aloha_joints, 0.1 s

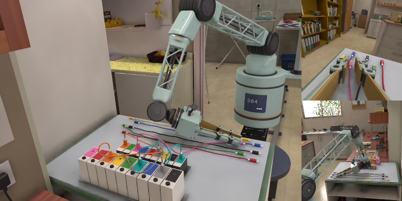R joints 21 64 89 49 88 22, 750 3 36, -25 91 -34, 96 27 0, 20. Torso joints 49. Base. Camera 1692 170 597, -80 -47 -38, -48 87 -7
[0.360, 1.109, 1.547, 0.862, 1.529, 0.383, 0.12, 0.049, 0.000, 0.000, 0.000]

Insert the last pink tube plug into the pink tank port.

[0.360, 1.108, 1.549, 0.862, 1.525, 0.382, 0.12, 0.049, 0.000, 0.000, 0.000]
